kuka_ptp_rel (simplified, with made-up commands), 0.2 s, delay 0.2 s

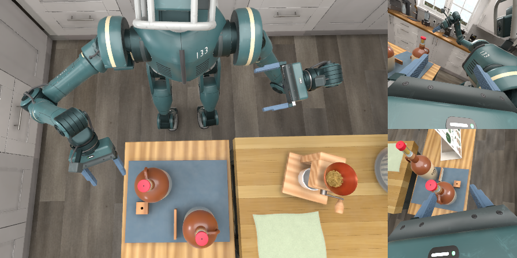R joints 68 59 -34 123 -107 96 36, 472 -249 374, 63 18 -75, 28 -96 0, 80. L joints 14 35 45 133 -44 93 -7, 249 237 425, 12 -99 -7, -98 -13 18, 110. Torso joints 419. Base. Camera 502 5 1111, -21 2 -98, 7 100 0

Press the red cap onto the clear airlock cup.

R: PTP_REL {A1 -0.07, A2 0.19, A3 0.13, A4 0.04, A5 0.14, A6 -0.07, A7 -0.08}
L: PTP_REL {A1 0.01, A2 0.02, A3 0.03, A4 0.10, A5 0.03, A6 -0.06, A7 0.07}
